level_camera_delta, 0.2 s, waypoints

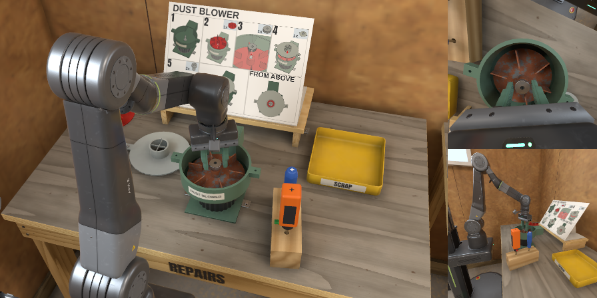R -44 857 816, 0 100 0, -99 0 -15, 38. Base. Camera 997, -2 70 71, 100 3 0

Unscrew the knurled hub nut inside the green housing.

R500499500500499500462 B500500500
